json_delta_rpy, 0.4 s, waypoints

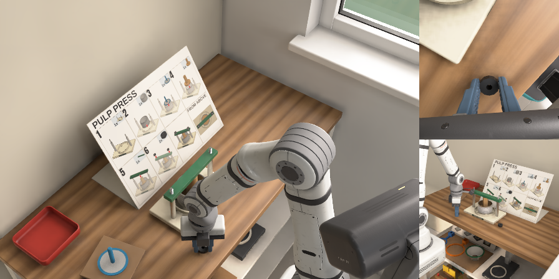R 378 22 816, -1 -1 -100, -77 -64 1, 27. Base. Camera -70 598 2061, 40 -54 -74, -80 -60 1

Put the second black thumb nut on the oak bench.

{"arm": {"position": {"x": 0.1, "y": 0.3, "z": -1.2}, "rotation": {"roll": 0.0, "pitch": -0.1, "yaw": 0.1}, "grip": 0.37}, "base": {"forward": 0.2, "left": -0.1, "turn_left": 0.0}}
